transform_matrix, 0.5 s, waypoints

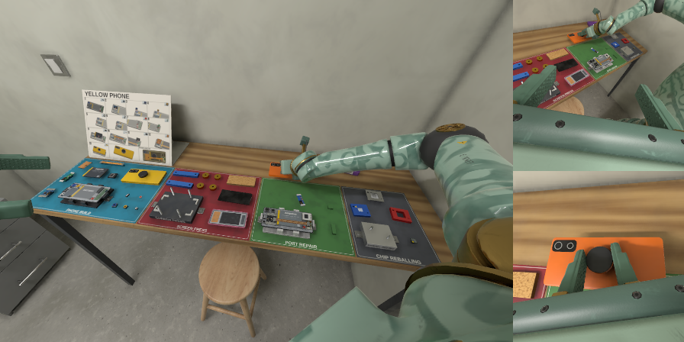R 558 -443 75, 69 -32 -65, -42 -91 0, 34. L 453 142 371, 1 -92 -39, -99 -5 9, 110. Base. Camera 126 -42 567, 64 -37 -67, -50 -87 0
right matrix: 0.589 -0.422 0.689 0.558 -0.270 -0.907 -0.324 -0.443 0.762 0.005 -0.648 0.075; gripper: 0.034
left matrix: 0.102 -0.995 0.014 0.453 -0.388 -0.052 -0.920 0.142 0.916 0.089 -0.391 0.371; gripper: 0.110
base: 0.000 0.000 0.000

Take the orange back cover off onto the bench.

right matrix: 0.588 -0.421 0.690 0.592 -0.269 -0.907 -0.324 -0.471 0.763 0.004 -0.647 0.047; gripper: 0.024
left matrix: 0.102 -0.995 0.013 0.453 -0.387 -0.052 -0.921 0.142 0.916 0.089 -0.391 0.372
